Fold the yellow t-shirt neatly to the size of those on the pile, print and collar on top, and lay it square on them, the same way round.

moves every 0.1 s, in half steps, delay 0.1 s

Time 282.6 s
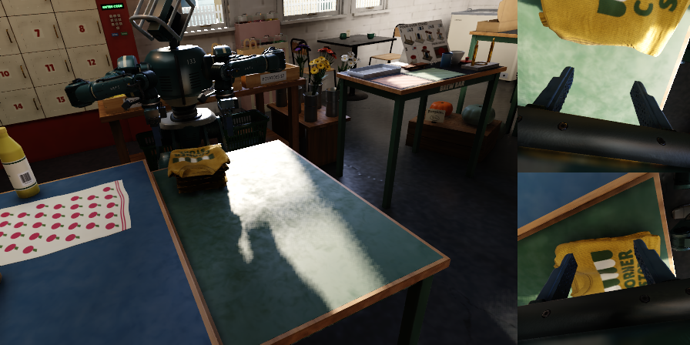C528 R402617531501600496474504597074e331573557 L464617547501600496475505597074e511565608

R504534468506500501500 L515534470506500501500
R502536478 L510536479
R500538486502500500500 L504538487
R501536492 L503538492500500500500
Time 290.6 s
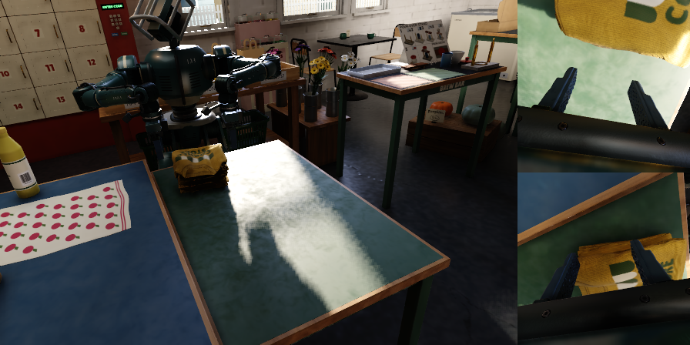C528 R404623522500600500475500597069e337576556 L467623539500600500475500597069e506569603

R499454508e502472500 L497452508e501482504
R499454508500500500508e500476500 L499452508500500500508e501482504
R499452508e500478502 L497452508e499476504
R497450508500500500509e504476501 L496450510500500500509
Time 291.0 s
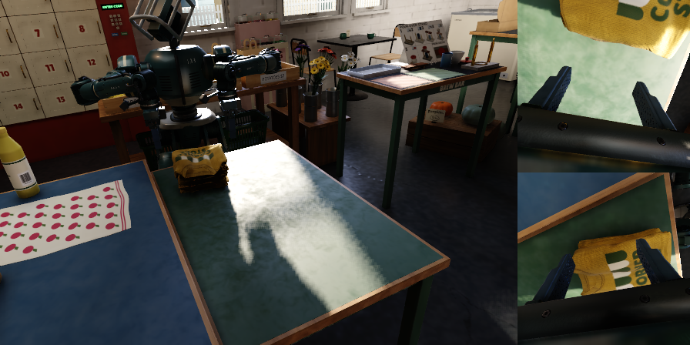C528 R404613524500600500474500597084e337570556 L466613541500600499475500597084e507564604

R498450510e502474502 L496448510
R500448512502500500509e501466504 L496448510502500500509
R500452510e503466505 L494452509
R501456508500500500506e501464506 L495456507500500500506
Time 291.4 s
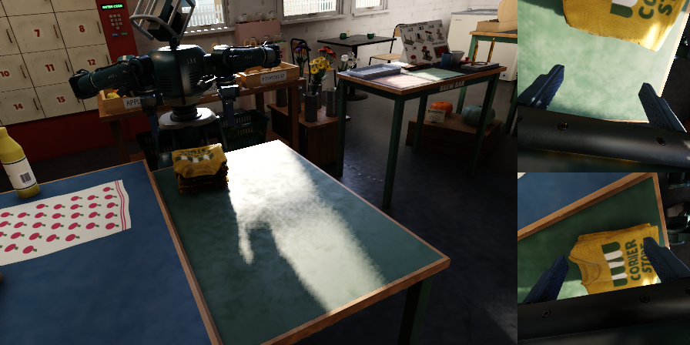C528 R404603526500600500475500597097e337564557 L466603542500600500475500597097e506558605

R501464508e499462508 L497464506
R499470506500500500503e501462508 L497470506500500500503
R499476504e501474506 L497476504
R501482504 L498482502
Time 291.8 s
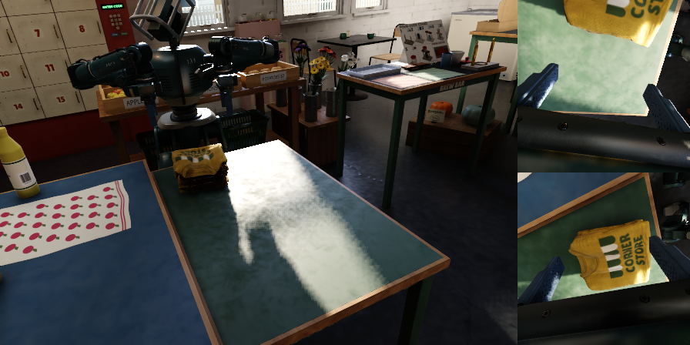C528 R404593528500600500475500597110e337556559 L465593544500600500475500597110e505555606

L500490502
R500498500
hold
hold
R496498510 L499498508498500500500
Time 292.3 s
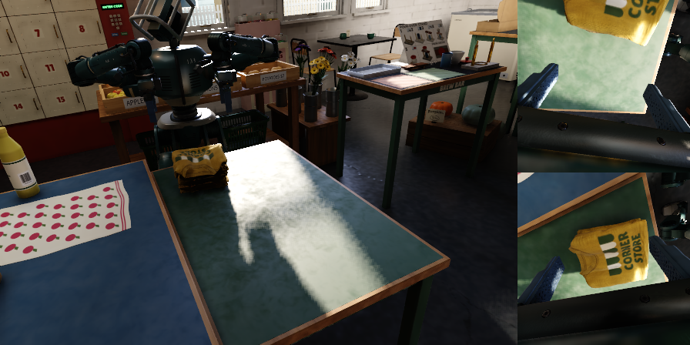C528 R404591528500600500475500597110e338554559 L465591545500600500475500597110e505553606

R493496519498500500500 L495496519
R491492531494500499500 L493492531496500499500
R489488541494500499500 L491488541494500499500
R486486546494500499500 L490486547494500499500
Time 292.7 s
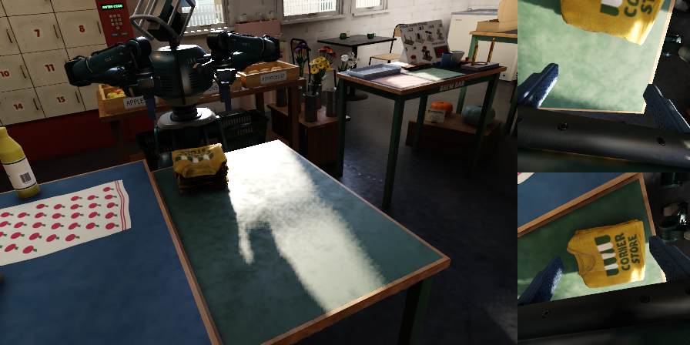C528 R403590531500600499475501597110e334554559 L464590547500600499475501597110e507553608

R483486548494500499500 L489486549494500499500
R483488548494500499500e470488511 L487486551494500499500
R485488548494500499500e469474517 L487486551494500499500
R485488550494500499500e468470519 L489486551494500499500
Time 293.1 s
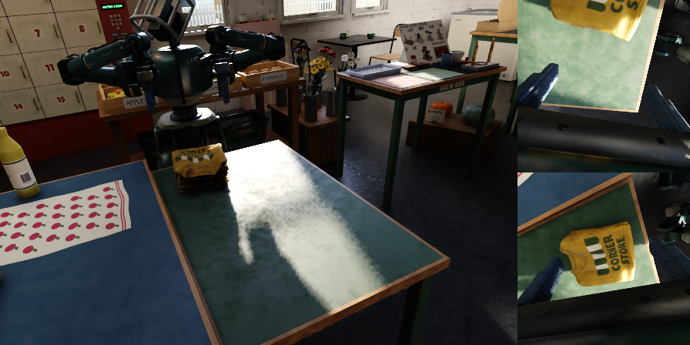C528 R399587542502600493475507596110e328552561 L461587559501600493475507597110e512552614

R485486550494500499500e475478516 L489486549494500499500
R483486550494500499500e475484514 L487486549494500497500
R483488548494500497500e477488514 L489488551494500497500
R486488546494500497500 L489488549494500499500e512486526
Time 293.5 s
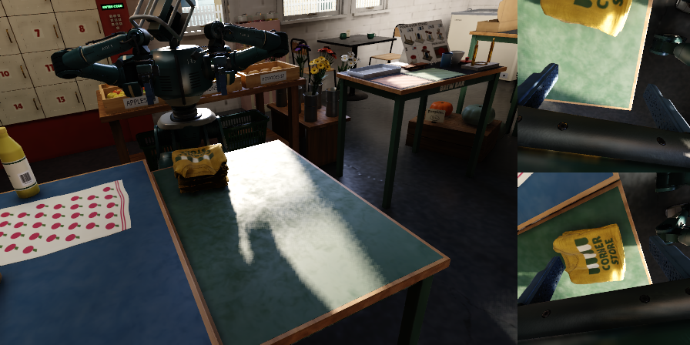C528 R396584554503599488475512596110e322547565 L459584570503599488475513596110e516550619

R488488543494500499500 L490488543496500499500
R490490533496500499500 L492490533496500499500
R492494523498500500500 L494494523
L496498511
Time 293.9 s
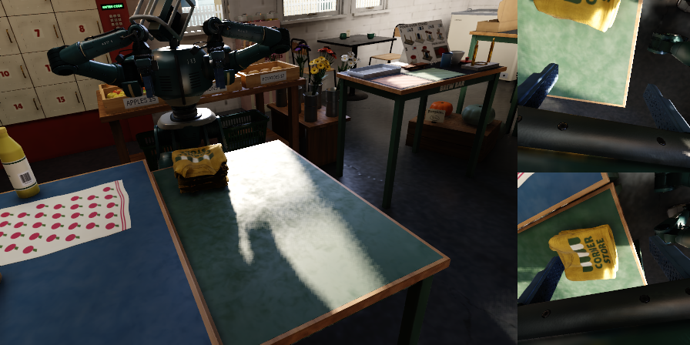C528 R393581563505599484475517595110e318545568 L457582580504598483475517595110e518548624

R500500502
hold
hold
hold
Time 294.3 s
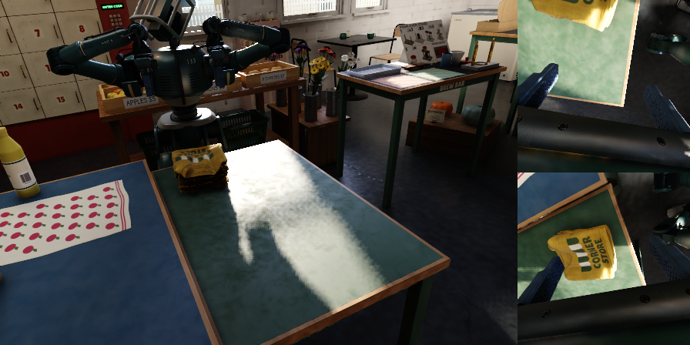C528 R393581564505598483475517595110e317544568 L456581581504598483475517595110e518548625

hold
hold
hold
hold
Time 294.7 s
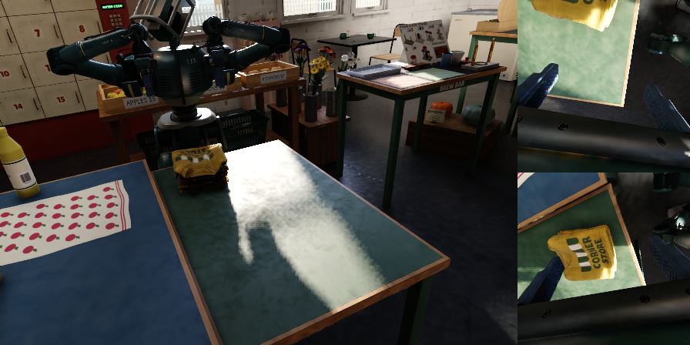C528 R393581564504599483475517595110e318544568 L456581581504599483475517595110e518548625

hold
hold
hold
hold
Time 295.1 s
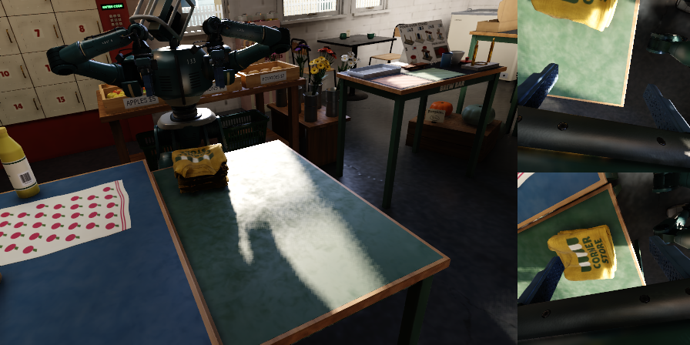C528 R393581564504599483475517595110e318545568 L456581581504599483475517595110e518548625

done
